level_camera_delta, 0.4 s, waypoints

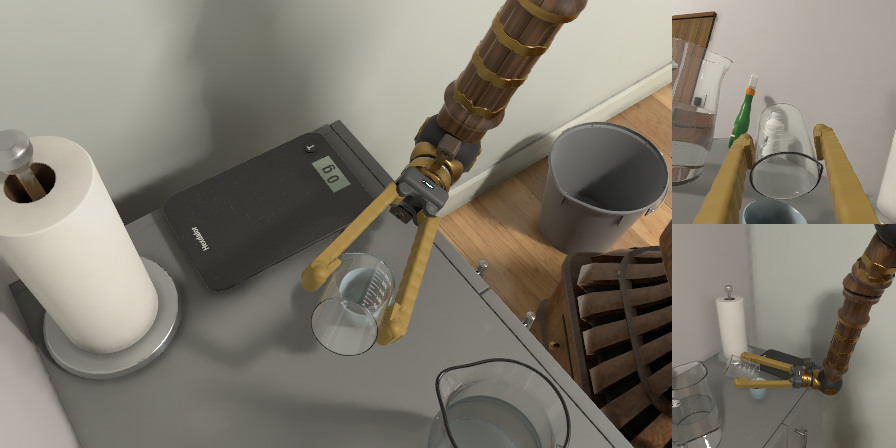R 14 721 368, -44 -16 -88, -79 -39 47, 86. Camera 844, -1 83 55, 100 1 0

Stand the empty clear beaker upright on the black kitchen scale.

R468481546543486514490
